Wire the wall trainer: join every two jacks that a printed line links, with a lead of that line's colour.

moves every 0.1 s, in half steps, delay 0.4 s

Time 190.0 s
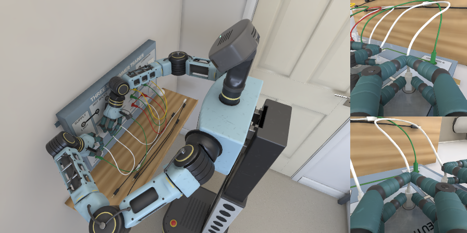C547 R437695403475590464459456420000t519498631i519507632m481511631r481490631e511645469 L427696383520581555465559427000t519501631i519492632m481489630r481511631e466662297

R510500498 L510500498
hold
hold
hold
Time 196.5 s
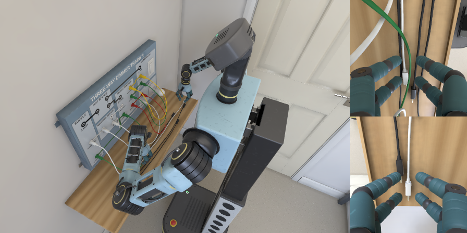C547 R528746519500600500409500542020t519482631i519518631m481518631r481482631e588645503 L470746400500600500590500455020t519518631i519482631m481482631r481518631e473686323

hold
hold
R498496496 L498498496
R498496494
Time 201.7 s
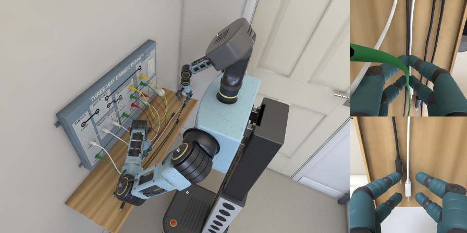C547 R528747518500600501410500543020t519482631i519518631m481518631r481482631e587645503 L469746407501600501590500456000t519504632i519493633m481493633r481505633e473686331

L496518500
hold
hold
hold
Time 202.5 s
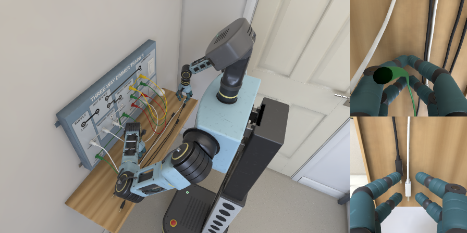C547 R528747518500600501410500543020t519482631i519518631m481518631r481482631e587645503 L463753408501600500590500456000t519504632i519493633m481494633r481505633e473686333

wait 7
L500502498i500517492m500517492r500483491
L500504498t500497496i500509494m500509494r500492494
Lt500508498i500496497m500496497r500505497
L502502498t500513499i500489498m500489498r500512498
Lt500512500m500488499r500513499
L502498496r500510500
L498490492m500496500r500504500
L496480488
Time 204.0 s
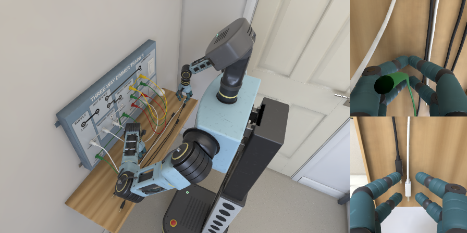C547 R528747518500600501410500543020t519482631i519518631m481518631r481482631e587645503 L463753409501600500590500456000t519508630i519492631m481492631r481507631e473686333

L493468478
L493462468
L497466456
L507474450
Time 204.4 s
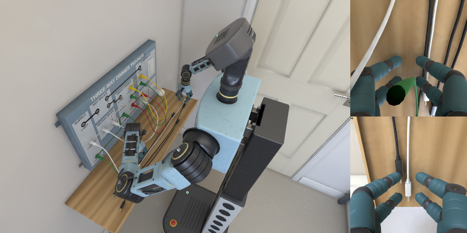C547 R528747518500600501410500543020t519482631i519518631m481518631r481482631e587645503 L463753408501600500590500456019t519518631i519483631m481482631r481518631e473686333

L521486457
L531496469
L530504483
L524506489
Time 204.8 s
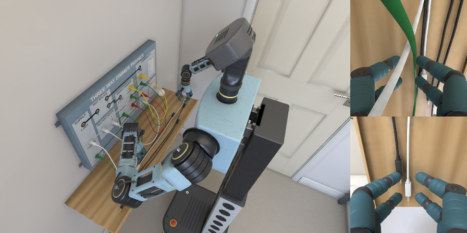C547 R528747518500600500410500543020t519482631i519518631m481518631r481482631e587645503 L462747402500600501590500456020t519518631i519482631m481482631r481518631e471684326

L514502494
hold
hold
hold
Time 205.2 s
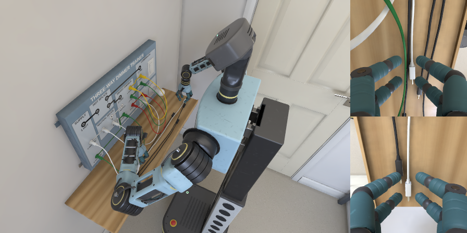C547 R528747518500600500410500543020t519482631i519518631m481518631r481482631e587645503 L467746398500600501590500456020t519518631i519482631m481482631r481518631e472685322

L502500498
hold
hold
hold
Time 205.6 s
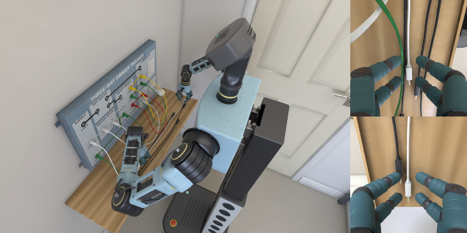C547 R528747518500600501410500543020t519482631i519518631m481518631r481482631e587645503 L467747398501600500590500456020t519518631i519482631m481482631r481518631e473685321

hold
hold
R502502498498494500500 L500504498506496508500t500499500
R506508498496486502500 L498512496512494516500t500497499i500505499m500505499r500495499
R510514496492474502500 L498526496515492524500t500497500i500502500m500503500r500498500
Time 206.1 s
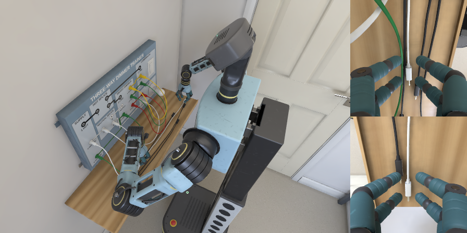C547 R528747518500600501410500543020t519482631i519518631m481518631r481482631e587645503 L468747398501600500590500456020t519518631i519482631m481482631r481518631e473685321

R514520496488468504500 L498536494517492526500t500498500i500504499m500504499r500496499
R512528496490472502500 L500534496t500502501i500499501m500499501r500501501
R508534498492480502500 L502526496508498510500t500498499i500504499m500504499r500495499
R502532498 L506516496t499500500i500499500m500499500r500501500
R502524498 L510508494t500496499i500504499m500504499r500495499
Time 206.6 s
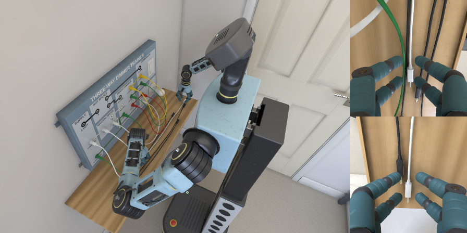C547 R529748519499600498407500537020t519482631i519518631m481518631r481482631e587645503 L467748398493600505591508459015t519516630i519485630m481484630r481516631e474686319

L514502492t500500501i500498501m500498501r500502501
L516500490t500501501
L518500490
L516500492
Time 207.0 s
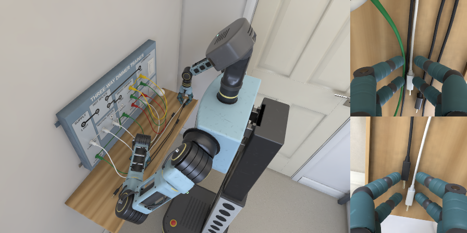C547 R530754518499600493403501523020t519482631i519518631m481518631r481482631e584648504 L467754398485598510591518461013t518515630i519486630m481486630r481514630e476688316

L512500494
L506500496500500498500
L500502498496500484500
L496504498495500470500e484490514
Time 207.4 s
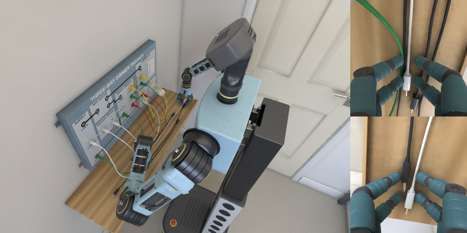C547 R530755518499600493403500523020t519482631i519518631m481518631r481482631e584648504 L469754397485598510590518461014t519515631i519485631m481485631r481515631e477688315

L496506500493500468500
L498506500497500476500m500501500
L500504498498500486500
Rm500500501
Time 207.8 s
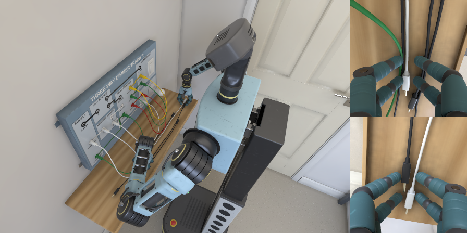C547 R530755518499600493403500523020t519482631i519518631m481518631r481482631e584648504 L471754396489599509591514461015t518516631i519484631m481484631r481515631e477688316

hold
hold
L502488500496504500500t500502500i500498500m500498501r500503500
L500472500492506502500i500497500
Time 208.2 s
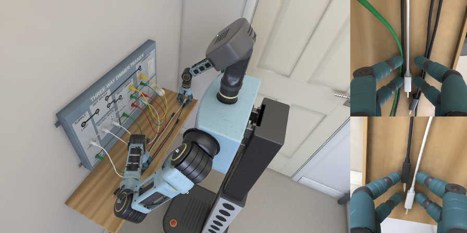C547 R530755518499600493403500523020t519482631i519518631m481518631r481482631e584648504 L470754396502600507592501461015t518516631i519484631m481484631r481515631e475687317

L498458502490508504500t500502500m500498501
L496456502490506506500i500499500m500499500
L498468500492504504500
hold
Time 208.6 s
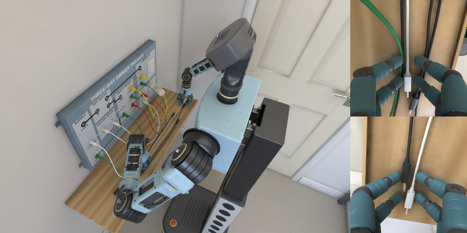C547 R530755518499600493403500523020t519482631i519518631m481518631r481482631e584648504 L470754396502600506592500461016t518516631i519484631m481484631r481516631e475687317

hold
hold
hold
L502504498506498508500t500497499i500504499m500504499r500496499
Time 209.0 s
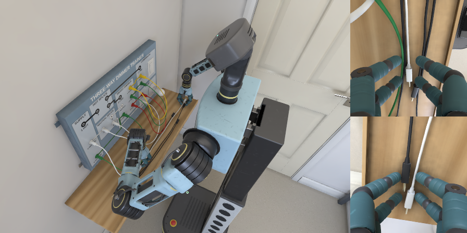C547 R530754518499600493403500523020t519482631i519518631m481518631r481482631e584648504 L470747396500600500590500457020t518518631i519482631m481482631r481518631e473685320

L502512498512496516500t500494498i500509497m500509497r500491497
L502526498515492522500t500498499i500503499m500503499r500497499
L502534498517492524500t500496499i500506498m500506498r500494498
Rm500501500 L502534498514494518500t500502501i500497501m500497501r500503501
L504526498
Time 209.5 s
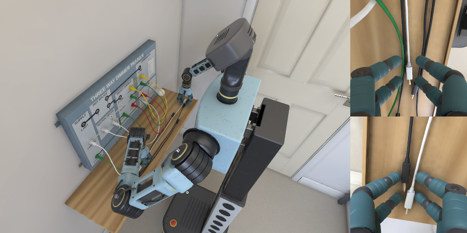C547 R530754518499600493403500523020t519482631i519518631m481518631r481482631e584648504 L470747396499600501590501457019t518517631i519482631m481483631r481518631e473685320

L510516496i500496502
L516508494i500498501m500498501r500502501
L520502491
L522500489
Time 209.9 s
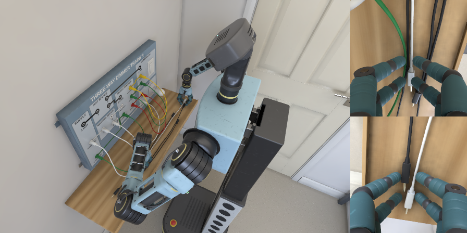C547 R530755518499600493403500523020t519482631i519518631m481518631r481482631e584648504 L469752396486599509591517462011t518514630i519487630m481487630r481513630e476687315

hold
L508500496500500496500
L500502498496500484500
L496506500495500470500
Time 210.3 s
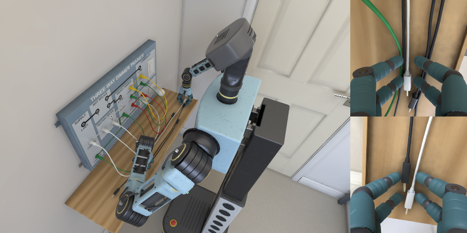C547 R530755518499600493403500523020t519482631i519518631m481518631r481482631e584648504 L472754396485598510591518462015t518516631i519484631m481484631r481515631e477688314

L496506500495502468500
L498506500497502476500
hold
L500502500500500494500
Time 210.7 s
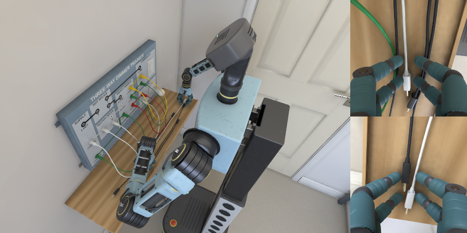C547 R530755518499600493403500523020t519482631i519518631m481518631r481482631e584648504 L473754395489599509591513462015t518516631i519484631m481484631r481515631e477688315

Lr500501501
hold
Rm500500501 L502502498500500500500
hold
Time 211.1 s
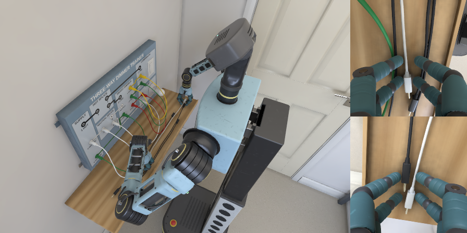C547 R530755518499600493403500523020t519482631i519518631m481518631r481482631e584648504 L473755395502600507592501461015t518516631i519484631m481484631r481515631e476687316

Lr500502500
Rt500505500i500495500m500495500r500505500 Lt500496500i500504500m500505500r500495500
hold
Rt500505500i500495500m500494500r500505500 Lt500495500i500504500
Rt500505500i500495500m500494500r500505500 Lt500495500i500504500m500501500r500499500
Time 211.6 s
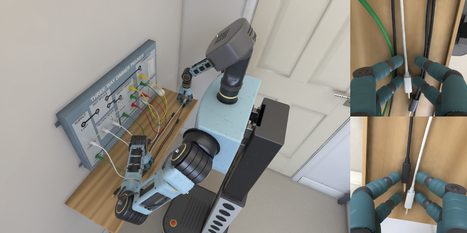C547 R530754518499600493403500523020t519482631i519518631m481518631r481482631e584648504 L473754395503600507592500461015t518516631i519484631m481484631r481515631e476687316

Rt500505500i500495500m500494500r500505500 Lt500495500i500504500m500500499r500500499
Rt500501500i500499500m500494500r500505500 Lt500495500i500504500
Rt500504498i500495498m500494498r500505498 Lt500495500i500505500
Rt500510496i500487494m500486494r500513494 Lt500495500m500499500
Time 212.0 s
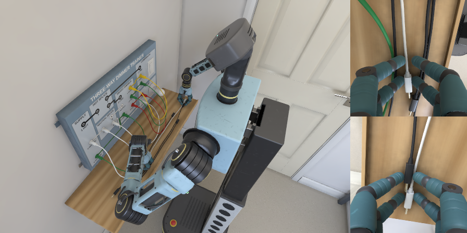C547 R530754518498600493403500523010t519487631i519513631m481515632r481487631e584648504 L473754395503600507592500461005t518510631i519489631m481486631r481512631e476687316

Rt500514494i500480491m500479490r500519491 Lt500495500i500505500r500501501
Rt500514494i500479490m500478490r500520490 Lt500495500i500506500
Rm500478490 Li500507499
Lt500496498i500505498m500501500r500499500
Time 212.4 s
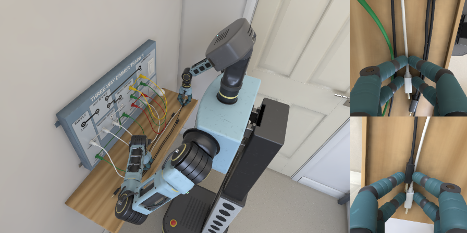C547 R530754518498600493403500523008t519488631i519512631m481514632r481489632e584648504 L473755395503600507592500461000t518506631i519492631m481486630r481512631e476687316

Lt500492496i500511495m500507498r500493498
Lt500487493i500518491m500514495r500486494
Lt500484491i500524487m500519492r500481491
hold
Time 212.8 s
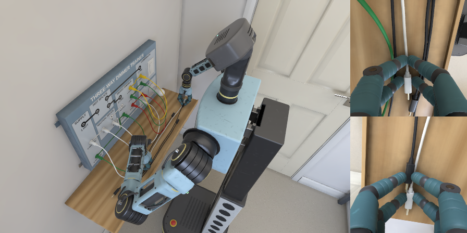C547 R530754518498600493403500523005t519490631i519511631m481513631r481490631e584648504 L473755395503600507592500461000t518504633i519492633m481485631r481512631e476687316

Lm500518492
Lt500485492
hold
hold
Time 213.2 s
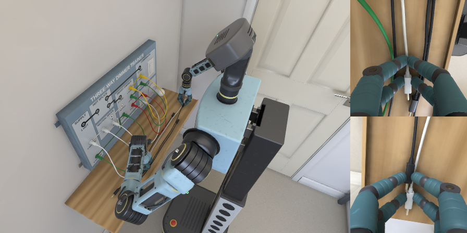C547 R530754518498600493403500523005t519490631i519511631m481513631r481490631e584648504 L473755395503600507592500461000t518503631i519493633m481487630r481510630e476687316

R504498496 L500498498
R504492496 L500490498
R504480498 L500480498
R502468498 L500468498
R502468498 L500468498
R500478498i500489494
L502490498
Ri500488494
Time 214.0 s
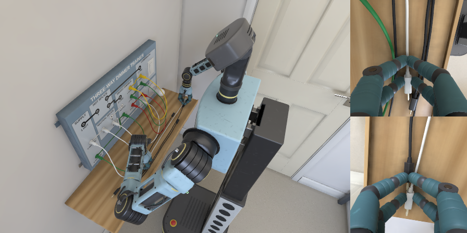C547 R530753518499600493403500523000t519495629i519504628m481513631r481490631e585647503 L473753395503600507592500461000t518503631i519493633m481487630r481510630e476687316

hold
R502498496
Ri500487493
Rt500505498i500492497m500484494r500513494
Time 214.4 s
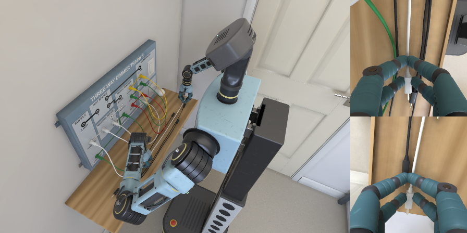C547 R530750518499600493403501523000t519494629i519505629m481513631r481490631e587646503 L473749395503600507592500461000t518503631i519493633m481487630r481510630e475686315

Rt500498501i500502501m500493498r500504499
Rr500505498
R500498498t500499500r500505498
Rt500504498i500495497m500487495r500511495
Rt500509495i500488493m500480491r500518491
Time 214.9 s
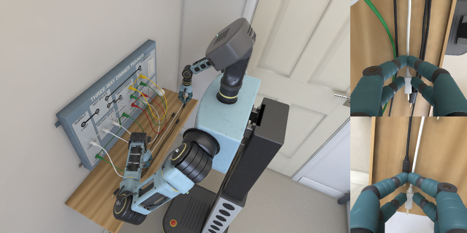C547 R530749518499600493403501523000t519494630i519505629m481513632r481490631e587646503 L473749395503600507592500461000t518503631i519493633m481487630r481510630e475686315

R502498500t500510495i500485492m500478489r500521489 L502500496
Rt500508496i500488494m500479490r500519491
Rt500501500i500498499m500489496r500510496
R502498498t500498501i500502501m500494498r500506498
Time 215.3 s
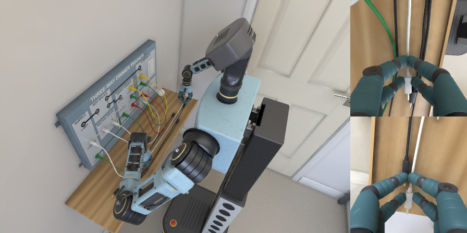C547 R530749518499600493403501523000t519493629i519505629m481513632r481489631e587646503 L473749395503600507592500461000t518503631i519493633m481487630r481510630e475686315

Rt500499500i500501500m500493497
Rt500505498i500493497m500485494r500514494
Rt500510495i500485492m500478489r500521489
Ri500486493
